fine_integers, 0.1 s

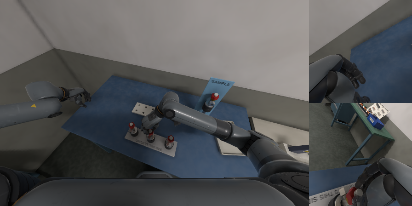R 359 22 149, -1 0 -100, -34 94 0, 13, tips 16 33 123, 25 65 125, 6 61 124, -13 40 64. L 499 401 223, 0 0 -100, -100 1 0, 27, tips 17 -25 124, 25 -68 124, 6 -69 124, -13 -40 67. Base. Head 0 52. Camera 125 0 696, 62 0 -79, 0 -100 0
35874,2163,14894,5403,-30873,-53,1313,1649,3297,12317,2511,6457,12459,560,6064,12359,-1318,4034,6354,49916,40080,22290,-22045,22333,40,2680,1673,-2525,12364,2546,-6831,12444,560,-6880,12418,-1311,-4034,6680,0,0,0,-4,9065

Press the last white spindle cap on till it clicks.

35887,2173,15282,5405,-30869,-44,0,1764,4103,12068,2505,5904,12277,560,5819,12281,-1317,4037,6121,49938,40068,22293,-22014,22359,43,2682,1665,-2536,12363,2599,-6853,12437,560,-6841,12417,-1326,-4040,6671,5,-2,3,-8,9065
